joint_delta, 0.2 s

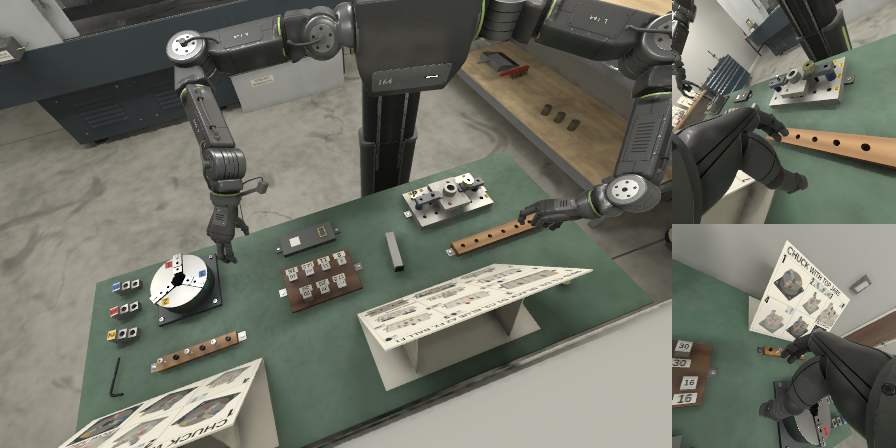R joints 12 90 -31 111 50 -48 59, 463 -461 206, 0 0 -100, 94 -34 0, 65, tips 13 0 104, 20 78 105, 5 78 105, -8 34 56, -18 33 50. L joints 87 58 -122 83 135 -65 -114, 432 304 122, 0 0 -100, 45 89 -1, 57, tips 13 -4 105, 20 -74 106, 5 -74 105, -8 -33 56, -18 -33 50. Torso joints 885. Base. Camera 842 -196 815, -56 -4 -83, 6 99 -8

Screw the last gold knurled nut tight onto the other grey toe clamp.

R500500500500500500500501t500500500m500500500r500501500l500500500 L455507558427529548584501t500500500i500500500m500500500r500500500l500500499 B500500500
